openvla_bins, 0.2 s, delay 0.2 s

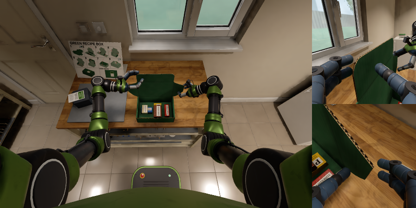R 183 -99 938, -43 -17 89, 69 -69 20, 45, tips 0 -32 145, 12 31 147, -12 31 147. L -103 -164 818, 83 -49 28, 56 79 -25, 37, tips 0 27 146, 12 -26 147, -12 -26 146. Base. Head 0 60. Camera 1755, 0 -50 -87

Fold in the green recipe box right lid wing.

128 128 128 128 128 128 90 128 130 128 128 126 128 128 126 128 128 128 128 128 128 128 71 128 126 128 128 130 128 128 130 128 128 128 128 128 128
